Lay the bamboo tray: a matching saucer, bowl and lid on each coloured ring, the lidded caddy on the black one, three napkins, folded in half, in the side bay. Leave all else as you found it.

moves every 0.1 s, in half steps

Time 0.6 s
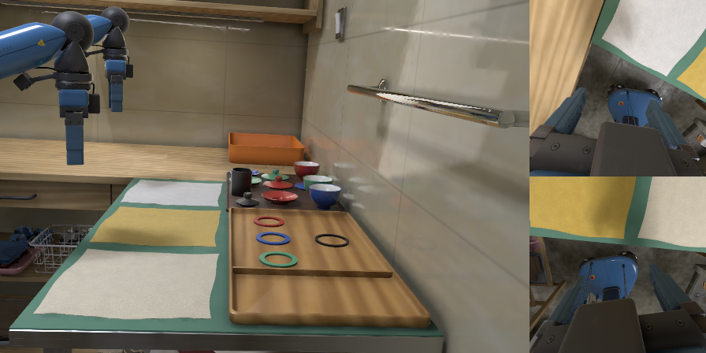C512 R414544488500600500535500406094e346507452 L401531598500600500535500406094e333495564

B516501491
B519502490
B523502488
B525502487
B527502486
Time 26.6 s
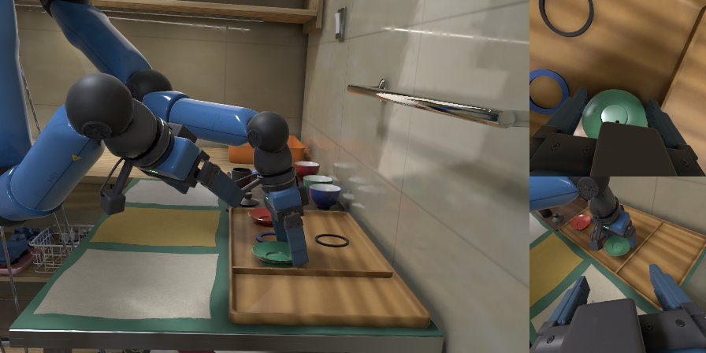C512 R485543435550557565579500439094e404550442 L520580474526596506525500403092e442512518

hold
hold
hold
hold
hold
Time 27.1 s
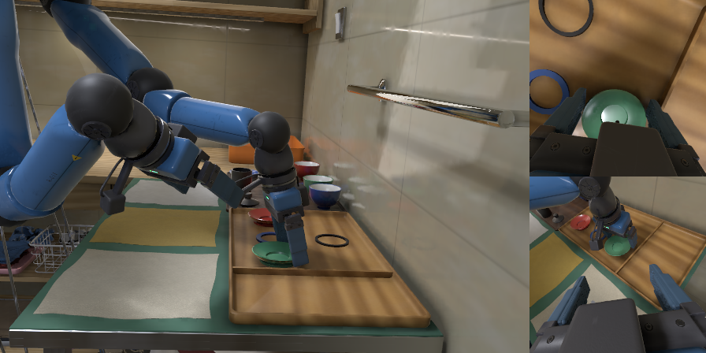C512 R485543435550557565579500439094e404550442 L520580474525597507525500403094e442511517

hold
L505492501
L511486503
L510474506
L506464506
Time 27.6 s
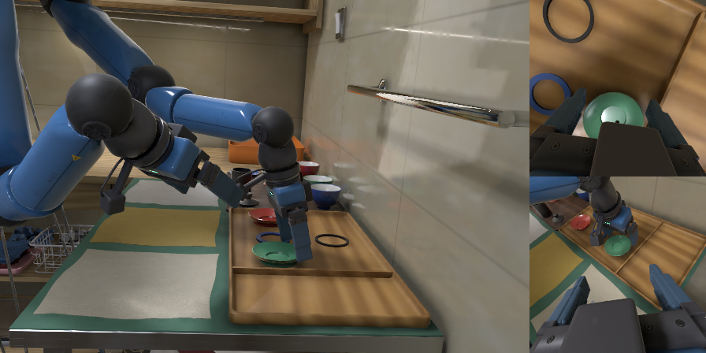C512 R485543435550557565579500439094e404550442 L522577474525597507524500403094e443510517

L504452511
L502446520
L499456540500502500500
L496472563499506498500
L493486581500506500500
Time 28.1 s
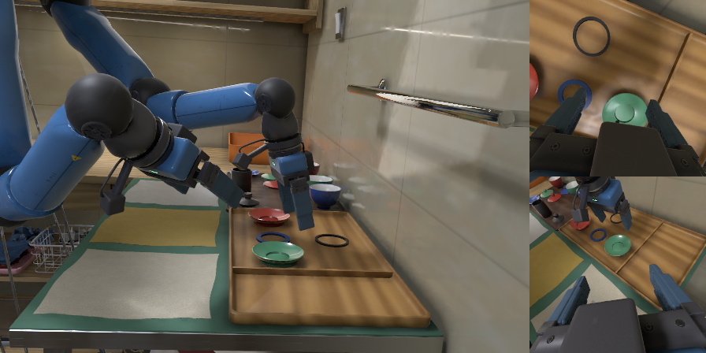C512 R485543435550557565579500439094e404550442 L522565483526596506522500403094e441518524

L493494593502506499500
L493498597502508499500
L491500598500508500500
L491500598500508500500
L492500596502508499500
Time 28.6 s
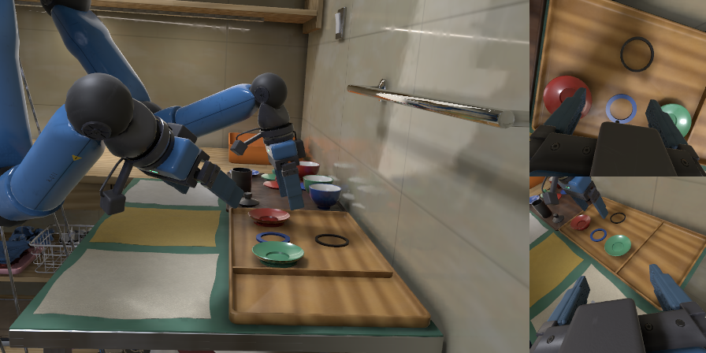C512 R485543435550557565579500439094e404550442 L520564509527596503515499401094e435531539

L492498596502508499500
L490496597500508500500
L490498597500508500500
L493498597502506499500
L493498597502506499500
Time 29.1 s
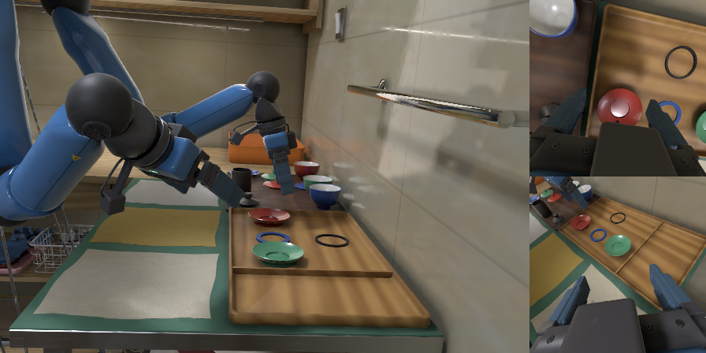C512 R485542435550557565579500439094e404550442 L518563536528596502508499400094e429538552

L492498596500508500500
L490498597500508500500
L490496597502508499500
L491496594502508499500
L492496596502506499500
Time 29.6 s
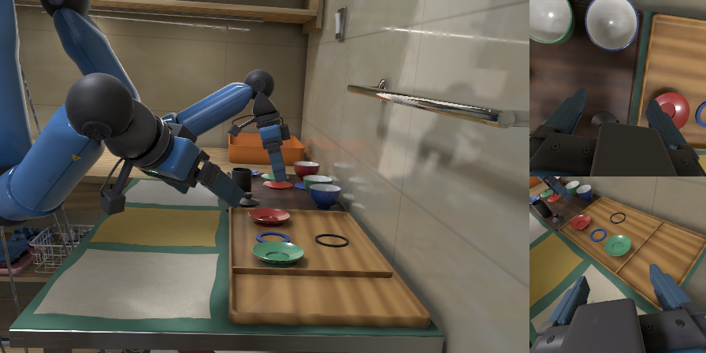C512 R485542435550557565579500439094e404550442 L515562563529596499499500400094e426541563

L490498597500506500500
L487500596500508500500
L485500595500510500500
L482502595500510500500
L476504593503510501500
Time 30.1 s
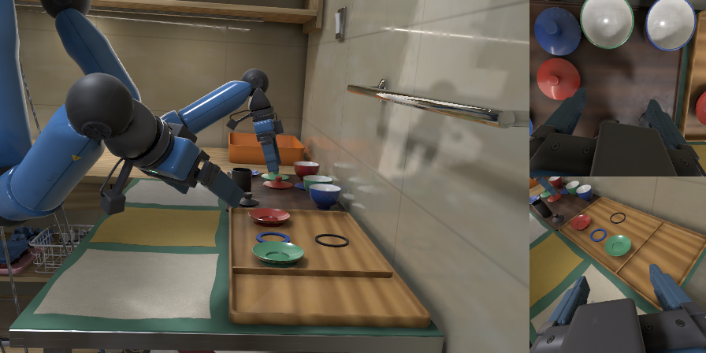C512 R485542435550557565579500439094e404550442 L512562590529596496491499400094e425541574

L474506593503510501500
L474506593501512502500
L474506593501512502500
L474506593501510502500
L473506591501510502500
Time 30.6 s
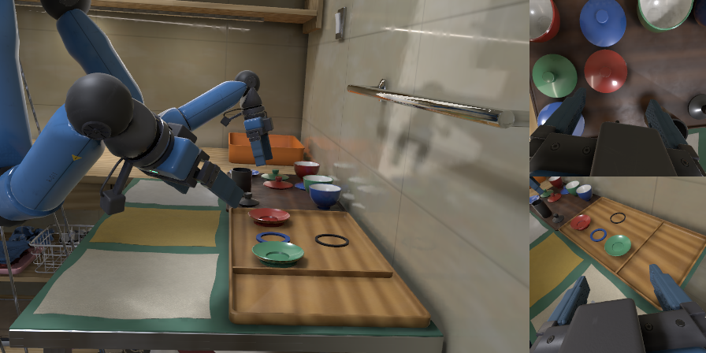C512 R485542435550557565579500439094e404550442 L505564616528596494480500402094e423539585

L473506588501510502500
L476506582501510502500
L480510568501510502500
L485514553501508502500
L488524535
